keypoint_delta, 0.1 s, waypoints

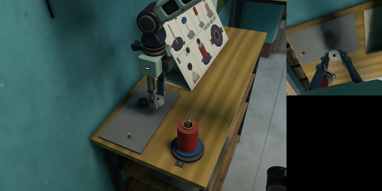R -2 574 641, 0 100 0, 50 0 87, 40. Camera 643, -6 66 75, 100 9 0

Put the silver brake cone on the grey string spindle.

R505492491503500508495500495
